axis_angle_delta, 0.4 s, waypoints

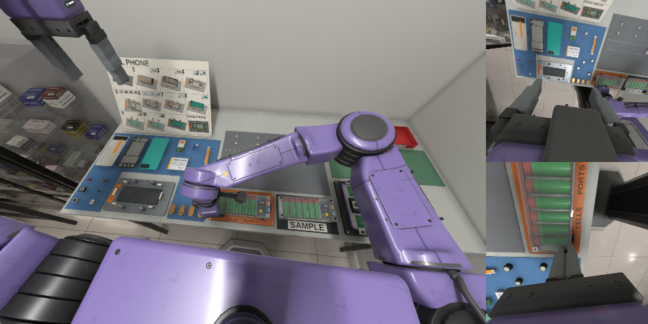R 258 118 847, 0 0 -100, -97 -24 0, 5. L 406 346 1199, 0 0 -100, 0 -100 0, 94. Base. Head 7 58. Camera 118 8 1383, 53 7 -85, 12 -99 0

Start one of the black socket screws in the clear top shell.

right position: 0.0 0.0 0.1; rotation: 0.00 0.00 1.00 15.2; gripper: 2.0
left position: 0.0 0.0 0.0
base: 0.0 0.0 0.0
